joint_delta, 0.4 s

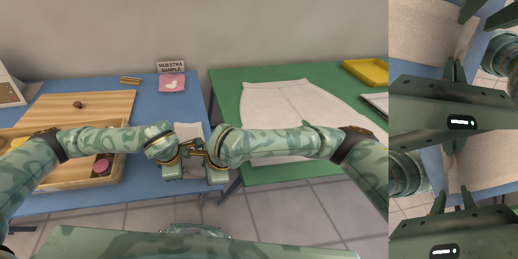R joints 73 24 -86 130 96 -112 38, 329 -24 37, 7 16 -98, 98 18 10, 36. L joints 64 31 -79 131 -161 117 154, 333 65 22, 3 -14 -99, -99 -17 0, 5. Torso joints 262. Base. Head 4 54. Camera 171 5 487, 59 4 -81, 7 -100 0

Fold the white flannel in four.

R499495493493498497502500 L492506505501501490498502 B500500500 E499500
